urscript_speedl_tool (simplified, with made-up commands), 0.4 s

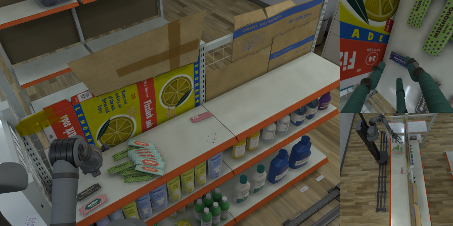R -462 1154 885, -30 82 48, 95 28 11, 56. Base. Camera 1227, -5 69 72, 100 7 0

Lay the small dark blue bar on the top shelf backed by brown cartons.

speedl(in_tool([0.010, 0.002, 0.109, 0.00, 0.00, 0.00]), a=5)
rq_move(144)
set_base([0.000, 0.000, 0.000])
